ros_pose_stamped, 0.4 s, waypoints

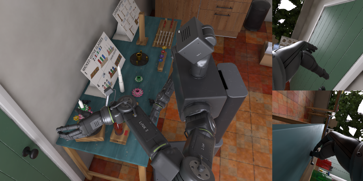R 274 -98 821, 81 10 -57, -12 99 0, 2, tips 13 27 104, 13 47 105, 5 37 60, -8 33 53, -17 33 48. L 541 234 1449, 91 -33 -26, -39 -90 -21, 81, tips 13 10 103, 18 -89 104, 3 -89 105, -11 -90 102, -24 -88 86. Base. Camera 298 611 2066, 2 -62 -78, -100 3 -5
right_pose: {position: {x: 0.2738, y: -0.0984, z: 0.8215}, orientation: {x: -0.052, y: 0.885, z: 0.030, w: 0.461}}
right_gripper: {position: 0.0022}
right_thumb: {thumb_x: 0.0126, thumb_y: 0.0273, thumb_z: 0.1043}
right_index: {index_x: 0.0135, index_y: 0.0473, index_z: 0.1052}
right_middle: {middle_x: 0.0053, middle_y: 0.0370, middle_z: 0.0597}
right_ring: {ring_x: -0.0080, ring_y: 0.0335, ring_z: 0.0532}
right_little: {little_x: -0.0175, little_y: 0.0333, little_z: 0.0480}
left_pose: {position: {x: 0.5406, y: 0.2336, z: 1.4492}, orientation: {x: 0.761, y: -0.224, z: 0.607, w: 0.040}}
left_gripper: {position: 0.0806}
left_thumb: {thumb_x: 0.0127, thumb_y: 0.0103, thumb_z: 0.1033}
left_index: {index_x: 0.0177, index_y: -0.0890, index_z: 0.1043}
left_middle: {middle_x: 0.0033, middle_y: -0.0895, middle_z: 0.1053}
left_ring: {ring_x: -0.0105, ring_y: -0.0901, ring_z: 0.1021}
left_little: {little_x: -0.0236, little_y: -0.0879, little_z: 0.0857}
base: {forward: 0.0000, left: 0.0000, turn_left: 0.000}

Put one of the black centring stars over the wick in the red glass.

right_pose: {position: {x: 0.2759, y: -0.0975, z: 0.8385}, orientation: {x: -0.032, y: 0.901, z: 0.017, w: 0.432}}
right_gripper: {position: 0.0000}
right_thumb: {thumb_x: 0.0128, thumb_y: 0.0295, thumb_z: 0.1035}
right_index: {index_x: 0.0135, index_y: 0.0450, index_z: 0.1044}
right_middle: {middle_x: 0.0052, middle_y: 0.0369, middle_z: 0.0595}
right_ring: {ring_x: -0.0081, ring_y: 0.0335, ring_z: 0.0538}
right_little: {little_x: -0.0172, little_y: 0.0333, little_z: 0.0480}
left_pose: {position: {x: 0.5409, y: 0.2343, z: 1.4489}, orientation: {x: 0.761, y: -0.224, z: 0.607, w: 0.040}}
base: {forward: 0.0002, left: 0.0001, turn_left: 0.000}
